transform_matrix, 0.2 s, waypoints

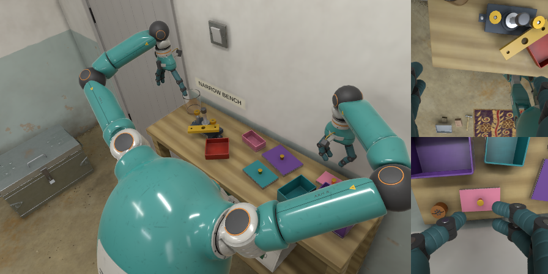R 491 -251 1043, 0 0 -100, 11 99 0, 30, tips 0 -24 145, 12 23 146, -12 23 146. L 399 407 1131, 0 1 -100, 0 -100 -1, 126, tips 0 75 145, 12 -74 147, -12 -74 147. Base. Camera -231 -498 1812, 48 57 -67, 68 -72 -13
right matrix: -0.994 0.107 0.001 0.491 0.107 0.994 -0.001 -0.251 -0.001 -0.001 -1.000 1.043; gripper: 0.030; thumb: 0.000 -0.024 0.145; index: 0.012 0.023 0.146; middle: -0.012 0.023 0.146
left matrix: 1.000 -0.001 0.001 0.399 -0.001 -1.000 0.005 0.407 0.001 -0.005 -1.000 1.131; gripper: 0.126; thumb: 0.000 0.075 0.145; index: 0.012 -0.074 0.147; middle: -0.012 -0.074 0.147
base: 0.000 0.000 0.000

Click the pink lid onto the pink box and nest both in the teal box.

right matrix: -0.994 0.107 0.002 0.491 0.107 0.994 -0.001 -0.251 -0.002 -0.001 -1.000 1.042; thumb: 0.000 -0.025 0.145
left matrix: 1.000 -0.001 0.002 0.399 -0.001 -1.000 0.005 0.407 0.002 -0.005 -1.000 1.131
